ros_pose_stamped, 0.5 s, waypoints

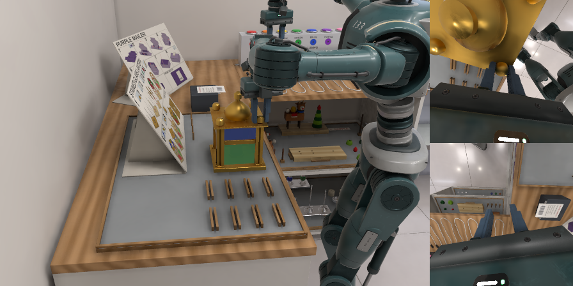R 381 -325 285, 0 0 -100, 82 57 0, 34. L 359 131 179, 0 0 -100, -88 -47 0, 24. Base. Camera 206 1215 665, 23 -86 -46, -97 -25 -1
right_pose: {position: {x: 0.3808, y: -0.3245, z: 0.2846}, orientation: {x: -0.464, y: -0.886, z: 0.001, w: 0.002}}
right_gripper: {position: 0.0343}
left_pose: {position: {x: 0.3594, y: 0.1306, z: 0.1794}, orientation: {x: 0.857, y: -0.516, z: 0.000, w: 0.001}}
left_gripper: {position: 0.0240}
base: {forward: 0.0000, left: 0.0000, turn_left: 0.000}

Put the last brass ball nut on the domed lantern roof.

right_pose: {position: {x: 0.3809, y: -0.3247, z: 0.2845}, orientation: {x: -0.464, y: -0.886, z: 0.001, w: 0.002}}
left_pose: {position: {x: 0.3596, y: 0.1292, z: 0.1784}, orientation: {x: 0.938, y: -0.348, z: 0.000, w: 0.001}}
left_gripper: {position: 0.0390}
